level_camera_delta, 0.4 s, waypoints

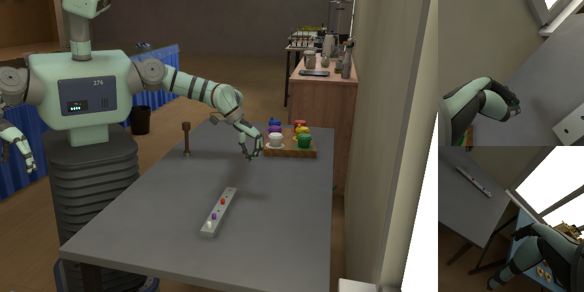R -474 360 841, 0 100 0, 88 0 -47, 81, tips 13 -10 103, 18 89 104, 3 90 105. L 95 443 1102, 0 100 0, -97 0 25, 3, tips 13 -32 104, 20 -46 105, 5 -49 105. Base. Camera 575, 0 35 94, 100 0 0

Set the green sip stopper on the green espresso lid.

R500500500500500500500t500500500i500500500m500500500 L582501625501500500497t502486494i498507497m500508497 B500500500
